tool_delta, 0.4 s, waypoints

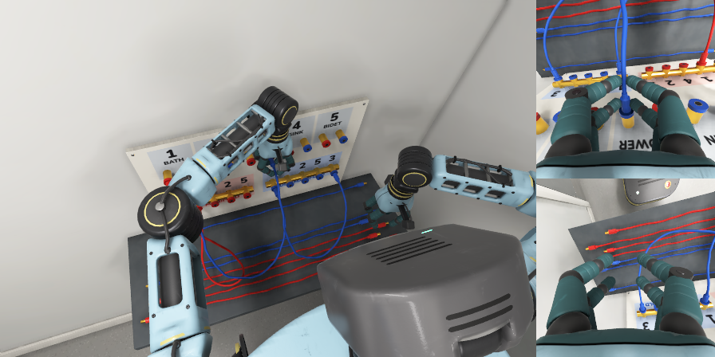R 309 730 392, 0 100 0, -100 0 -10, 30, tips 19 -23 131, 19 23 131, -19 23 131, -19 -23 131. L 19 659 506, -1 100 6, -98 0 -18, 4, tips 19 8 129, 19 -12 129, -19 -13 130, -19 13 130. Base. Camera 970, 1 82 58, 100 -1 0

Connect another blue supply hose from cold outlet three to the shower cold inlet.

R498490502500500510535t500483500i500517500m500517500r500483500 L546506470499503483592t500548501i500455501m500455500r500544500 B500500500
